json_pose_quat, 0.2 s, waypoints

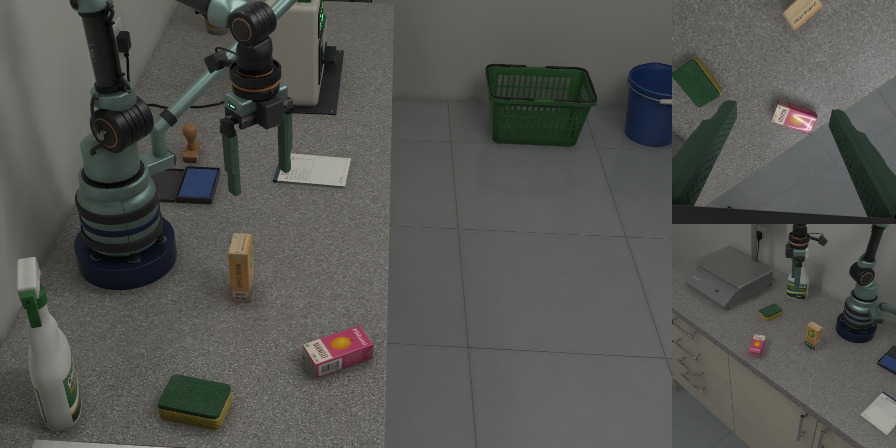R 303 83 303, 0 0 -100, 0 100 0, 80. Camera 1153 -535 1007, -59 53 -60, 66 75 1
{"arm": {"position": [0.303, 0.083, 0.303], "rotation": [0.000, 0.000, 1.000, 0.000], "gripper": 0.080}}

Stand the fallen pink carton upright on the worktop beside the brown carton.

{"arm": {"position": [0.310, 0.085, 0.294], "rotation": [0.000, 0.043, 0.999, 0.000], "gripper": 0.071}}
